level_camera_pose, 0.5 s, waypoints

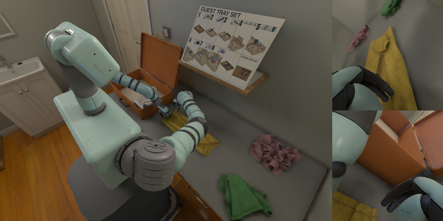R 22 772 756, 0 100 0, -36 0 93, 30, tips 13 18 104, 18 60 105, 3 61 105. L -62 783 693, 0 100 0, -89 0 45, 29, tips 12 -19 105, 18 -60 105, 3 -60 105. Base. Camera 836, -5 72 69, 100 7 0
R506693439500600500464500593030t500500500i500500500m500500500 L484696423500600500411500545029t500500500i500500500m500500500 B500500500

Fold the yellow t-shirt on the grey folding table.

R505704440500600500462500593030t500501500 L484704423499600500412499547029
